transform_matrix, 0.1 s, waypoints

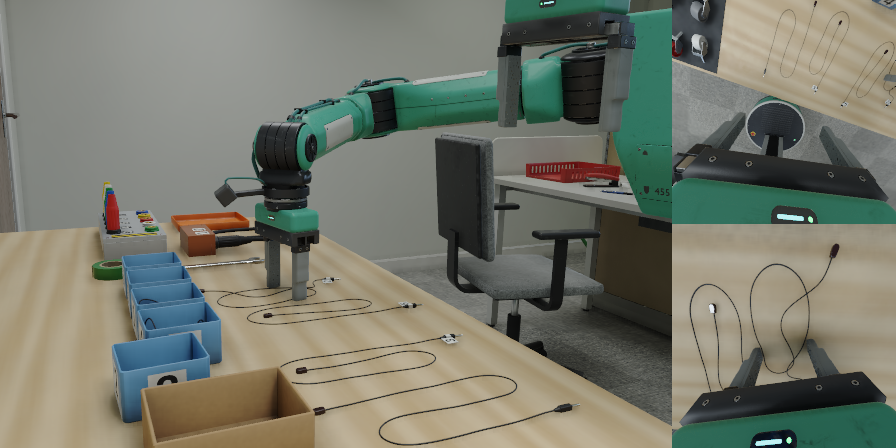R 606 -371 812, 0 0 -100, 5 -100 0, 66. L 501 4 1071, 0 0 -100, 0 -100 0, 110. Camera 1014 397 1082, -53 -82 -20, -84 54 1
right matrix: 0.999 0.046 0.001 0.606 0.046 -0.999 0.000 -0.371 0.001 0.000 -1.000 0.812; gripper: 0.066
left matrix: 1.000 0.000 -0.002 0.501 0.000 -1.000 0.002 0.004 -0.002 -0.002 -1.000 1.071; gripper: 0.110

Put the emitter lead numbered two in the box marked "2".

right matrix: 0.999 0.043 0.004 0.607 0.043 -0.999 0.009 -0.371 0.005 -0.009 -1.000 0.812; gripper: 0.047
left matrix: 1.000 0.000 -0.001 0.501 0.000 -1.000 0.001 0.004 -0.001 -0.001 -1.000 1.071
